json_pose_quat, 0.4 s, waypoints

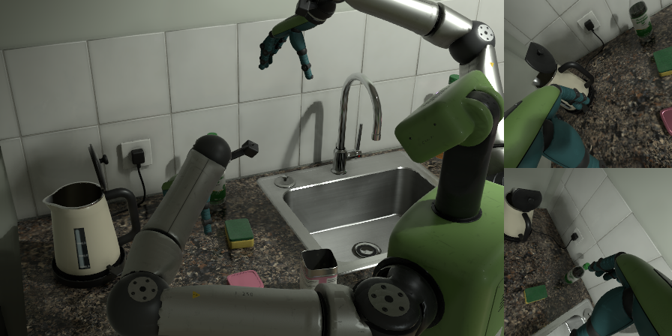R 544 -157 499, 0 0 -100, 99 13 0, 96, tips 15 -12 123, 21 106 124, 4 106 125, -13 107 122, -28 104 102. L 532 152 266, 0 0 -100, -98 22 0, 96, tips 15 9 124, 24 -102 125, 6 -103 125, -10 -40 66, -22 -39 59. Camera -275 867 989, 58 -65 -49, -74 -67 0
{"right": {"position": [0.544, -0.157, 0.499], "rotation": [0.000, -0.658, -0.753, 0.000], "gripper": 0.096, "thumb": [0.015, -0.012, 0.123], "index": [0.021, 0.106, 0.124], "middle": [0.004, 0.106, 0.125], "ring": [-0.013, 0.107, 0.122], "little": [-0.028, 0.104, 0.102]}, "left": {"position": [0.532, 0.152, 0.266], "rotation": [0.000, 0.626, -0.779, -0.001], "gripper": 0.096, "thumb": [0.015, 0.009, 0.124], "index": [0.024, -0.102, 0.125], "middle": [0.006, -0.103, 0.125], "ring": [-0.010, -0.040, 0.066], "little": [-0.022, -0.039, 0.059]}}

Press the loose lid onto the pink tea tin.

{"left": {"position": [0.513, 0.049, 0.140], "rotation": [0.002, 0.520, -0.854, -0.002], "thumb": [0.015, 0.010, 0.124], "index": [0.024, -0.103, 0.125], "ring": [-0.010, -0.041, 0.066], "little": [-0.021, -0.039, 0.059]}}
